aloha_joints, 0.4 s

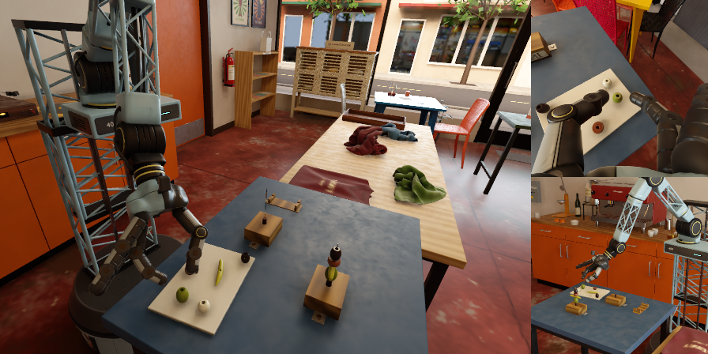R joints 9 41 -14 121 -6 -31 103, 758 -277 74, 69 -30 -66, -38 -93 2, 34, tips 0 -30 176, 30 124 157, 0 28 178, -30 125 157. Torso joints 605. Camera 1098 -504 472, -49 74 -46, 82 57 6
[0.159, 0.716, -0.244, 2.118, -0.110, -0.536, 1.795, 0.22, 0.000, -0.030, 0.176, 0.030, 0.124, 0.157, 0.000, 0.028, 0.178, -0.030, 0.125, 0.157, 0.605]

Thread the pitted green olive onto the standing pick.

[0.159, 0.724, -0.245, 2.109, -0.108, -0.534, 1.794, 0.23, 0.000, -0.030, 0.176, 0.030, 0.125, 0.157, 0.000, 0.028, 0.178, -0.030, 0.124, 0.157, 0.605]
